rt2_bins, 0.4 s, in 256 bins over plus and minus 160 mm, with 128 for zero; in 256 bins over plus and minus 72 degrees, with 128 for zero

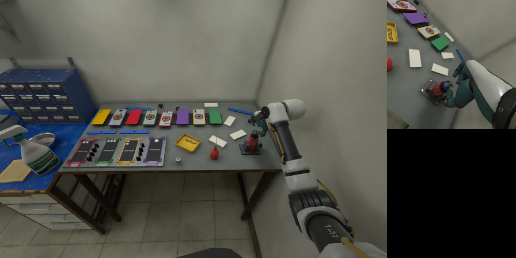R 569 -436 142, 2 1 -100, 100 1 2, 23, tips 16 21 106, 17 73 107, 6 44 74, -10 40 66, -22 39 60. Base. Head -13 42. Camera 84 -23 682, 71 -16 -69, -22 -98 0

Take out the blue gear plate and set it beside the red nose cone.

0 128 127 121 128 128 148 194 128 128 128 128 128 128 128 128 128 128 128 128 128 128 128 128 128 128 128 128
